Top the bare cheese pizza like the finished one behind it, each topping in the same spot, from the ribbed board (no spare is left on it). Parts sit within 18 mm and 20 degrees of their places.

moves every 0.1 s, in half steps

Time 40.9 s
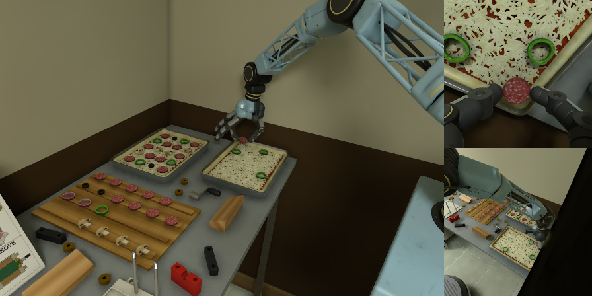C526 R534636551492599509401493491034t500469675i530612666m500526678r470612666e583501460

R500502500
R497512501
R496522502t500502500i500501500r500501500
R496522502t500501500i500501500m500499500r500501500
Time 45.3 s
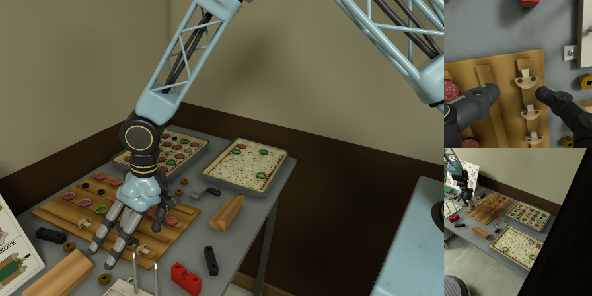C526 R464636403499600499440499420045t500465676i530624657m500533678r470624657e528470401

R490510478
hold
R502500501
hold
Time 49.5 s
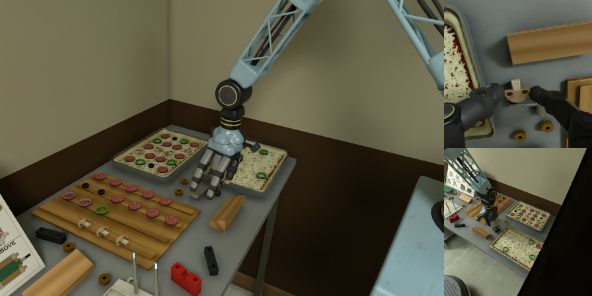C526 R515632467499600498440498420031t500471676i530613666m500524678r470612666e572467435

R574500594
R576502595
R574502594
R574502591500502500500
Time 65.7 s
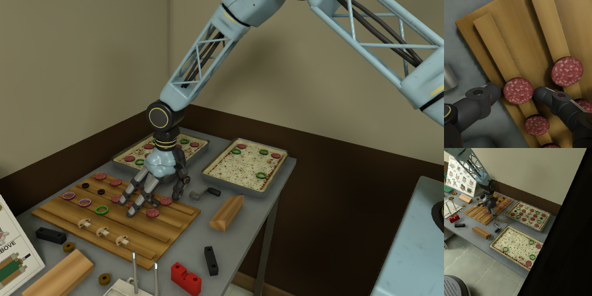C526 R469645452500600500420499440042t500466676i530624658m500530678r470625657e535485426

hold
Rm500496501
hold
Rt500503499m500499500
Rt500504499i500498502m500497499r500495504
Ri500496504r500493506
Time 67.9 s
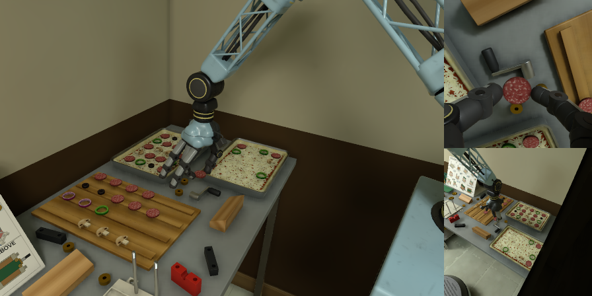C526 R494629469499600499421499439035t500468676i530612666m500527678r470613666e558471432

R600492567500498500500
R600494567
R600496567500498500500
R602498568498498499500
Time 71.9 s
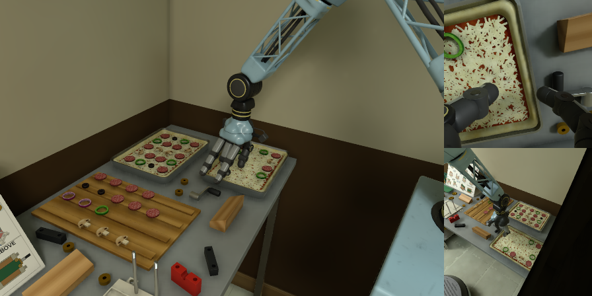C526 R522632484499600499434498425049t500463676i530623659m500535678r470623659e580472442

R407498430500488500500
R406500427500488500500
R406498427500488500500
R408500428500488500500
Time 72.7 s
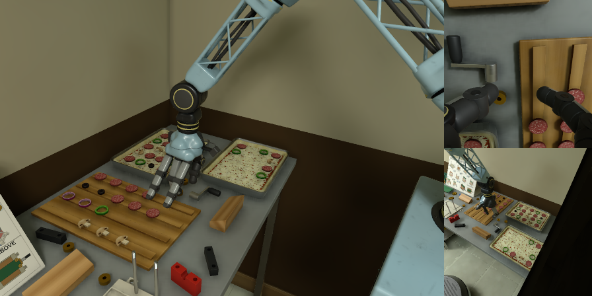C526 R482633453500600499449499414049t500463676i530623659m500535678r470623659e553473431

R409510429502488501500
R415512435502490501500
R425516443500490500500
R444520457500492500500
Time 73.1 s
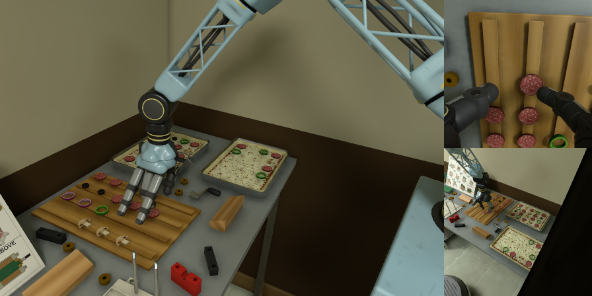C526 R465636440500600499455500411049t500463676i530623659m500535678r470623659e540478425

R464520471
R483512485
hold
hold
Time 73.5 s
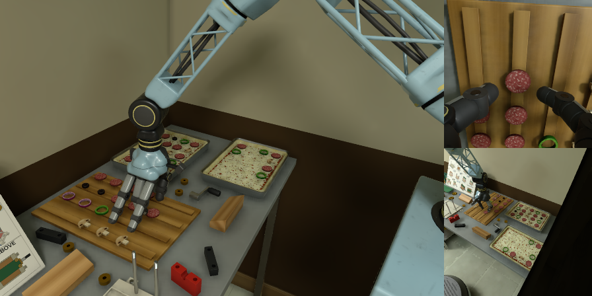C526 R462638437500600500456500410049t500463676i530623659m500535678r470623659e536481423

hold
R502518501500498500500
R502538501t500501500i500502498m500499500r500502498
R502542501t500502500m500497500
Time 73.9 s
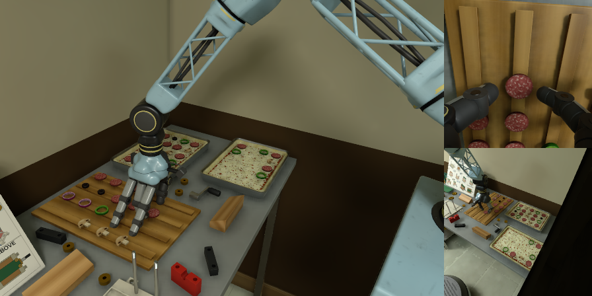C526 R462643438500600500457500410048t500463676i530622659m500534678r470622659e535483424

R500528500t500503499i500499501m500496499r500499501
R500512500t500500501i500503497m500500501r500503497
Rt500501500m500501500
Rt500500501
Rt500502500i500503497m500497500r500503497
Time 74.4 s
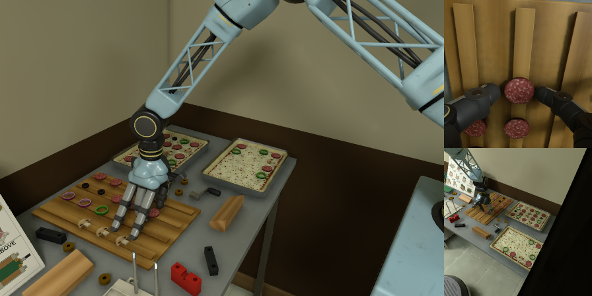C526 R462645438500600500457500410044t500465676i530622660m500532678r470622660e533485424

Rt500504500m500496500
Rt500505500
Rm500496500
Rt500505500m500496500
Rt500505500m500501500
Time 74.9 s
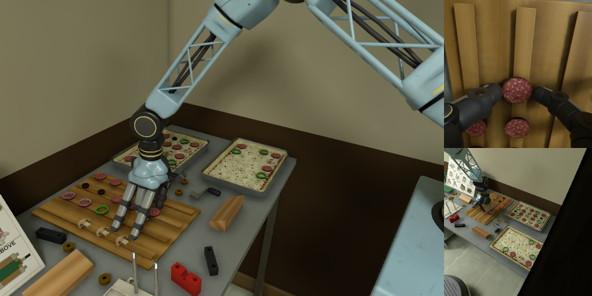C526 R462645438500600500457500410037t500468676i530621660m500528678r470621660e533485424

Rt500502499i500503498m500497499r500502498
Rt500502499i500499500m500496499r500499500
Rt500502499i500497502m500495499r500498501
Ri500494505r500499501
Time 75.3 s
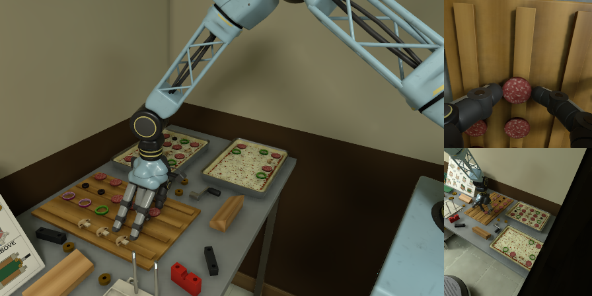C526 R462645438500600500457500410036t500468676i530620661m500527678r470615665e533485424

Rt500503500i500493505r500501499
Ri500493505
Rr500501499
R501494498i500497502r500498502
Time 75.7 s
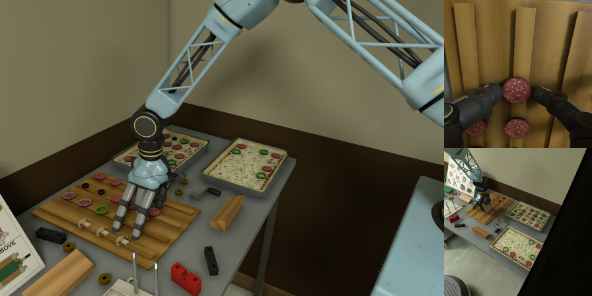C526 R462645438500600500457500410035t500468676i530612666m500526677r470617664e533485424

R501482498
R512466507499496502500t500503499i500499501r500498501
R534452521499490502500r500501499
R563452535499484502500i500501500r500501499
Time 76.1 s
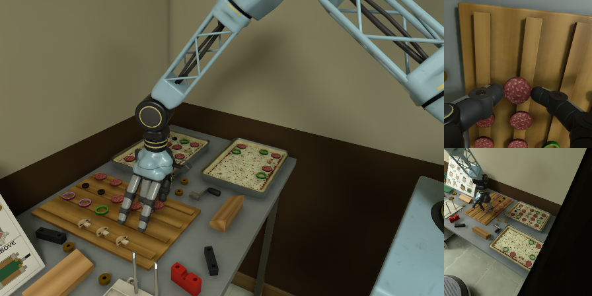C526 R466638440499600500461500408034t500469676i530611667m500527677r470615665e538481425

R585462549498480499500i500501499r500498501
R598474554498478499500
R601482558498478499500
R602488559498478499500
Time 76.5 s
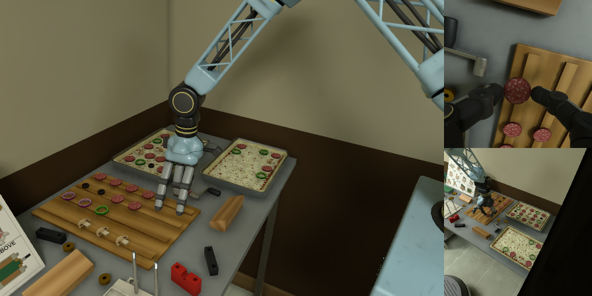C526 R486632452499600499476499403034t500469675i530612667m500526677r470613666e554473431

R602492559498478499500
R603496557498478499500
R603496557500478500500
R602498559500480500500
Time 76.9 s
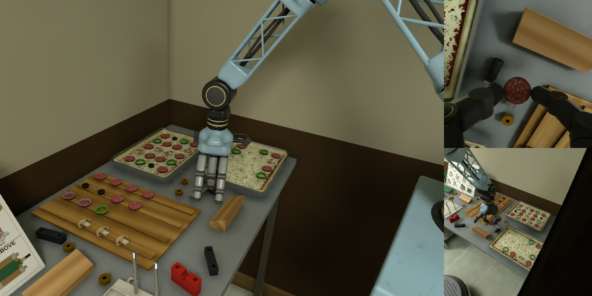C526 R507631463499600499492498400034t500470675i530612666m500526677r470613666e571471438

R602502559498480499500
R602506559498478499500
R603508557498478499500
R598510554500480500500
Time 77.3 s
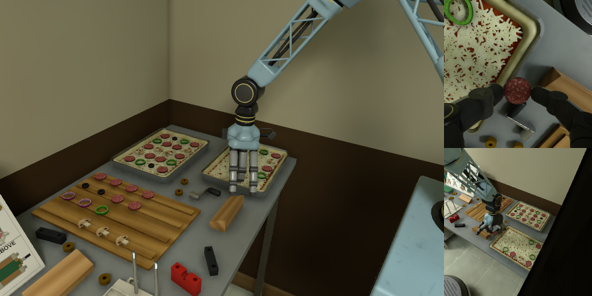C526 R528632475500600497507497400034t500470675i530612666m500526677r470613666e588471444

R590514549500482500500
R571520540500484500500
R550524530499488497500
R529520517499494497500
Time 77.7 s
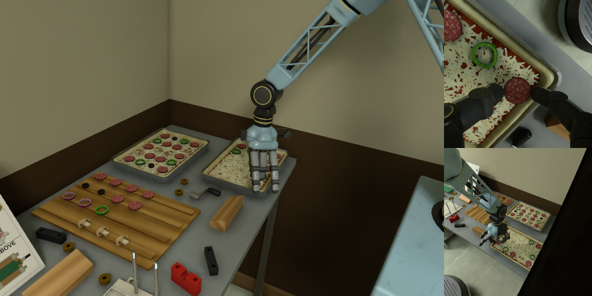C526 R541637483501600497518497402034t500470675i530612666m500526677r470613666e600475449

hold
hold
R500498500502500501500
R500500500
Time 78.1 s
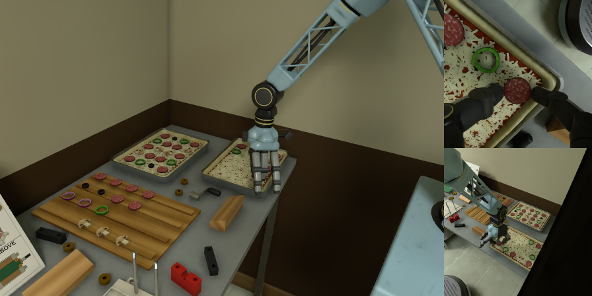C526 R542637484500600497518497402034t500470675i530612666m500526677r470613666e600475450

hold
hold
R498510496
R497520493498498499500t500501500m500498500
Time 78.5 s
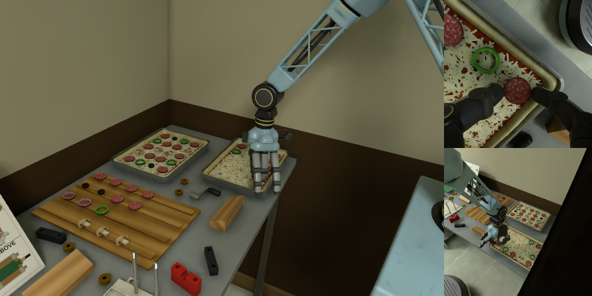C526 R542638484500600497518497402034t500470675i530612666m500526677r470613666e600476450

R497520493m500499500
R498514499t500499500m500501500
R500506500
R500504500t500499500m500501500
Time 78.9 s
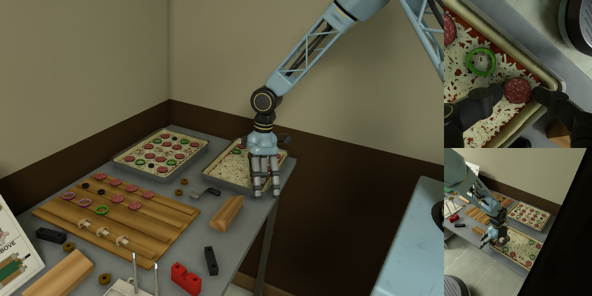C526 R541641483501600496519496402036t500469676i530612666m500528678r470613666e599478451

Rt500498500m500501500
Rt500497500m500503500
Rt500497500
Ri500503498m500503500r500503498
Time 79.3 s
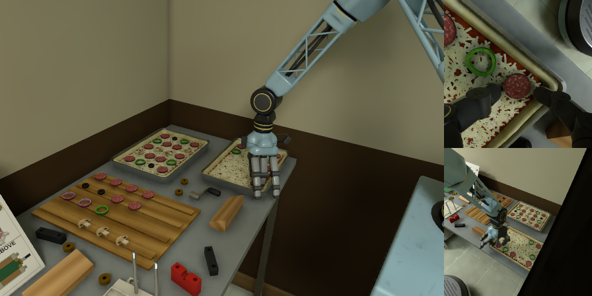C526 R541641483501600497519496402041t500466676i530612666m500530678r470613666e599478451

R500496500i500508494m500503500r500508494
R500486500t500499500i500509493r500509493
R494474499t500501500i500509493m500498500r500509493
R471466494502504501500t500505500i500506495m500495500
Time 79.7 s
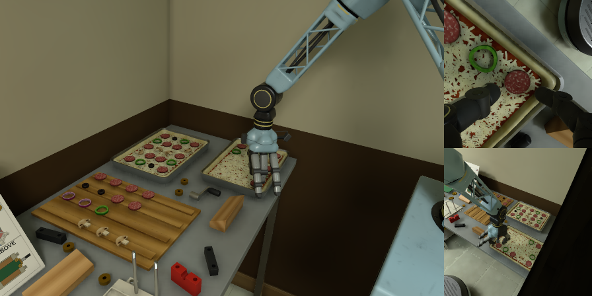C526 R540638483501600497518497402043t500466676i530623658m500531678r470623658e599476450

R440468487500506500500
R411474482500508500500t500505500m500496500
R395482481500510500500i500500501m500496499
R390486478500512500500t500508498i500495505m500487496r500497503
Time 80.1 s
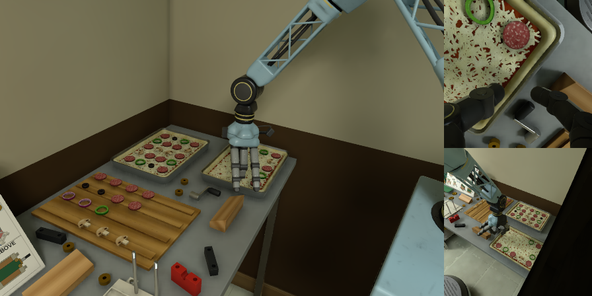C526 R522633479500600497512497401031t500471676i530625657m500525677r470625657e590475448

R389490480500512500500t500501500i500499500m500499500r500500499
R389494480500510500500i500501499m500503502r500501499
R390496478500510500500i500504496r500502498
R388496477502510501500m500503501
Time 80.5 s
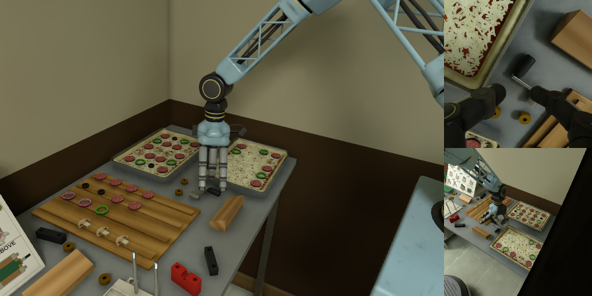C526 R500631475501600497504497400030t500472675i530622660m500525678r470625657e575478446

R388496477502510501500
R388498477502510501500i500504496
R389500480500512500500i500503497
R389500480502512501500
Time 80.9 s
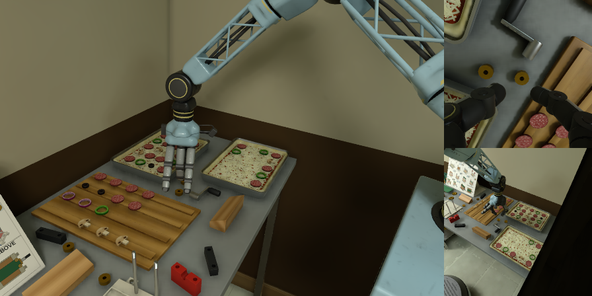C526 R477631470501600497496497400031t500472675i530621660m500526678r470625657e559484443

R390500478502510501500
R388500477502510501500
R389502480502510501500i500503497
R389506480501510503500
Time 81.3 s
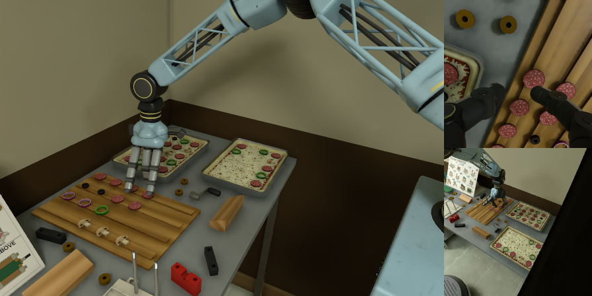C526 R454631466500600498489498401031t500472675i530620661m500526678r470625657e544492438

R390506478501510503500
R390508478502512501500i500503497
R390510478502512501500
R398514479502510501500i500503497
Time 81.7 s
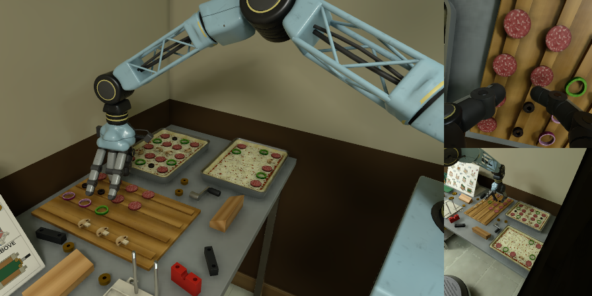C526 R434633462500600498482498402031t500472675i530619662m500526678r470625657e528505432

R413516483502508501500i500503497
R433518488502506501500i500506494
R453518493501504503500
R479512497
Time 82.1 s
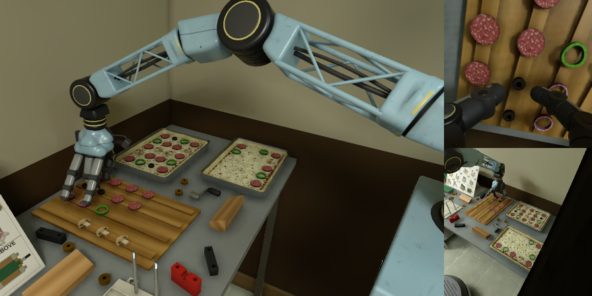C526 R419637459500600498477498403031t500472675i530618662m500526678r470625657e518517426

R494504499
hold
R502500501500500500500
hold
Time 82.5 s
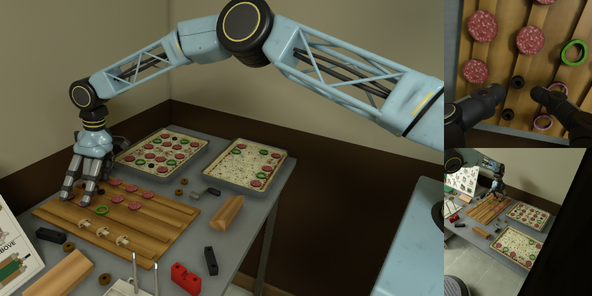C526 R418637459500600498477498403031t500472675i530619662m500526678r470625657e518518426

hold
R500504500500508500500
R500510500500516500500
R500522500500520500500
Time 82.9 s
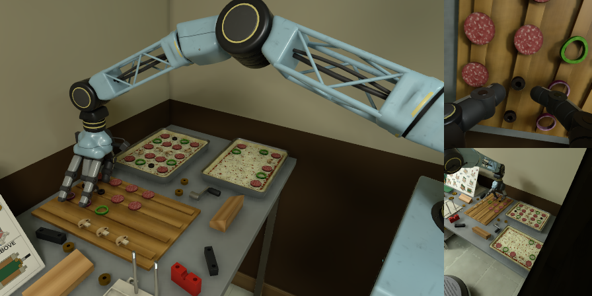C526 R418638459499600498470498405031t500472675i530619662m500526678r470625657e517519426

R502532501500520500500t500501501m500498500e496520502
R500532500t500502500i500505495m500496499r500499501e498522503
R500524500t500503499i500502498m500495498r500494505
R500510500t500501500i500506495m500499500r500501500
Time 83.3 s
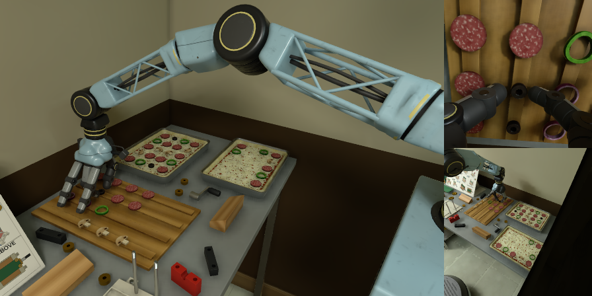C526 R418644459499600498463498407026t500474675i530618663m500522677r470622659e516522426

Rm500502501
Ri500508493m500502501
Rt500501500i500503497m500499500
R500500500t500505500m500495500
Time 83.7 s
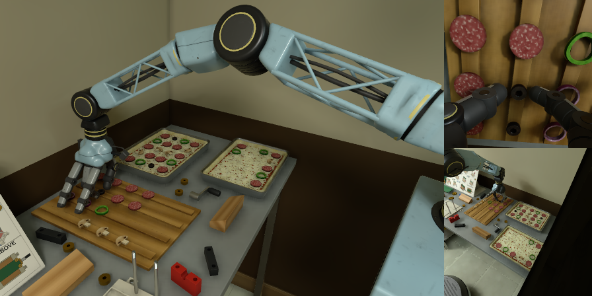C526 R419644459499600498463498407026t500474676i530624657m500523678r470625657e516523426

hold
Rt500505500m500495500
Rt500502500m500499500
Rt500502499i500497502m500496498r500497503
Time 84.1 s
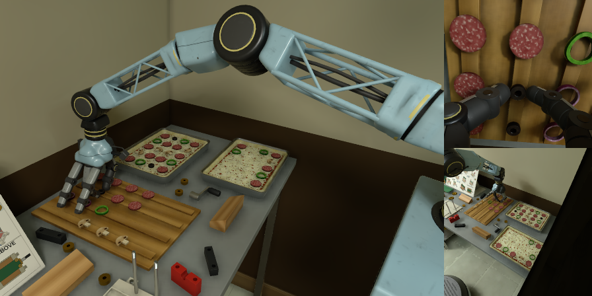C526 R418644459499600498463498407020t500478676i530624657m500520678r470625657e516523426

Ri500493506r500494505
Rt500503499i500493506m500495498r500493506
Ri500494505r500492506
Ri500493505m500496499r500492506
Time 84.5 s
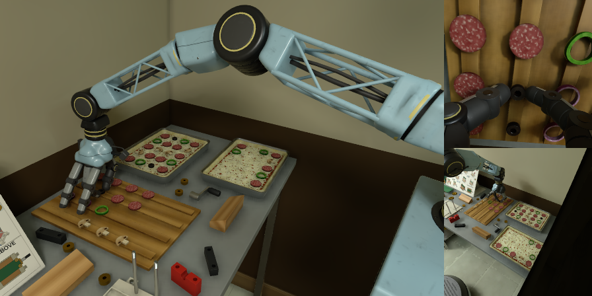C526 R418644459499600498463498407018t500478676i530617664m500519677r470616664e516523426

Ri500494504
R500498500
R500486500
R503472502500502500500
